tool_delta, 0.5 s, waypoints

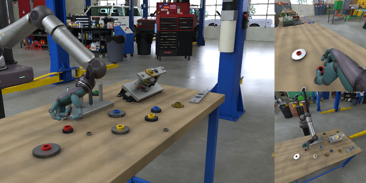R -250 354 881, 9 81 -58, -99 0 -15, 23, tips 16 21 107, 17 73 107, 6 44 74, -10 40 66, -22 39 59. Base. Camera 1256, 0 27 96, 100 0 0

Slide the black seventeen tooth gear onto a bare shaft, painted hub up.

R483501520500500500501t500499499i500500500m500500500l500500500 B500500500
